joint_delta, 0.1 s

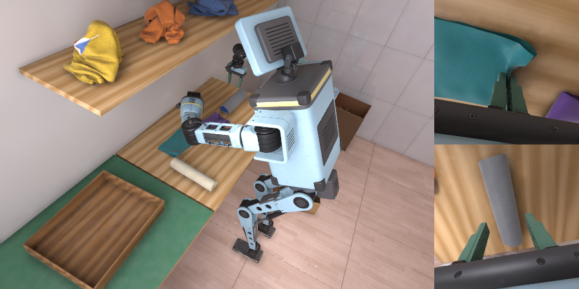R joints 89 56 -55 106 -103 104 134, 491 -327 163, 0 0 -100, 100 1 0, 59. L joints 96 11 -85 72 69 -86 61, 548 39 19, 0 3 -100, 0 -100 -3, 4. Torso joints 398. Base. Camera -139 1115 1149, 31 -65 -69, -85 -51 10

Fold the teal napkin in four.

L507520507525506488502496 B500500500
